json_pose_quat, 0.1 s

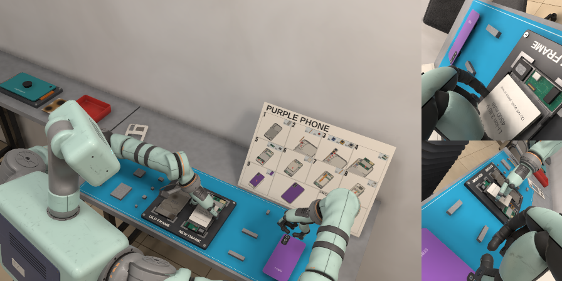R 509 -360 119, 0 0 -100, -13 99 0, 1, tips 15 29 91, 15 50 92, 6 36 62. L 466 -88 27, 18 8 -98, -17 98 5, 40, tips 13 -3 99, 13 -74 98, 5 -37 53. Base. Camera -193 -598 1053, 60 46 -66, 63 -77 4
{"right": {"position": [0.509, -0.360, 0.119], "rotation": [0.002, 0.066, -0.998, 0.001], "gripper": 0.001, "thumb": [0.015, 0.029, 0.091], "index": [0.015, 0.050, 0.092], "middle": [0.006, 0.036, 0.062]}, "left": {"position": [0.466, -0.088, 0.027], "rotation": [0.092, -0.084, 0.992, 0.032], "gripper": 0.040, "thumb": [0.013, -0.003, 0.099], "index": [0.013, -0.074, 0.098], "middle": [0.005, -0.037, 0.053]}, "base": [0.000, 0.000, 0.000]}

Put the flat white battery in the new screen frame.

{"right": {"position": [0.508, -0.360, 0.119], "thumb": [0.014, 0.029, 0.091], "middle": [0.006, 0.037, 0.062]}, "left": {"position": [0.466, -0.089, 0.023], "gripper": 0.024, "thumb": [0.014, -0.014, 0.099], "index": [0.014, -0.065, 0.097]}}
